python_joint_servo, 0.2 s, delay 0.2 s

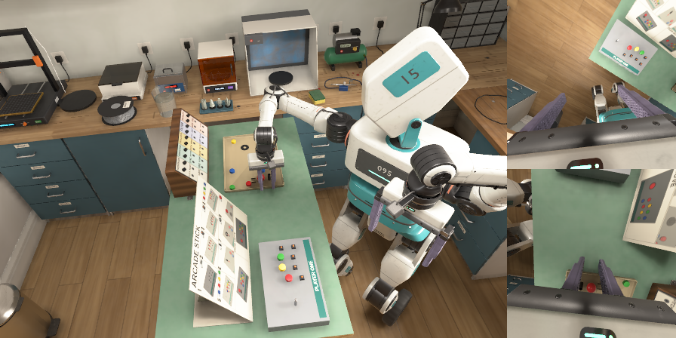R joints 87 90 -76 131 -82 98 -10, 308 -370 923, 1 1 -100, 78 -63 0, 35. L joints 157 23 -127 76 -33 104 -141, 404 176 1224, 0 0 -100, 0 -100 0, 128. Torso joints 305. Base. Camera 924 288 1951, -45 -53 -72, -71 70 -7
right.servo_j([1.521, 1.572, -1.319, 2.279, -1.439, 1.713, -0.171])
right.gripper.move(0.035)
left.servo_j([2.736, 0.410, -2.223, 1.332, -0.583, 1.821, -2.452])
left.gripper.move(0.128)
torso.move(0.305)
base.move(0.000, 0.000, 0.000)

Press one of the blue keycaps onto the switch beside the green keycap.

right.servo_j([1.578, 1.910, -1.379, 2.279, -1.441, 1.720, -0.509])
left.servo_j([2.736, 0.409, -2.223, 1.333, -0.584, 1.820, -2.452])
